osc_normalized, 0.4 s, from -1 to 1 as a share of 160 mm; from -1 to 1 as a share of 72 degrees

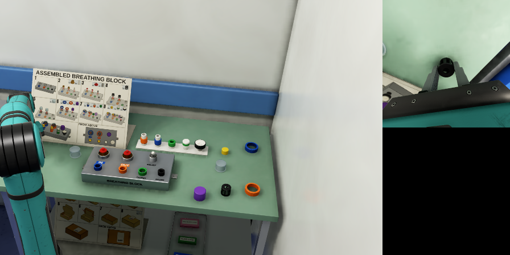R 601 117 828, 0 0 -100, -50 87 0, 35. Base. Camera -713 -251 1845, 80 -17 -57, -16 -98 5

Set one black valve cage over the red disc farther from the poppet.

[-0.049, -0.203, 0.249, -0.001, 0.003, -0.050, 0.45, 0.000, 0.000, 0.000]
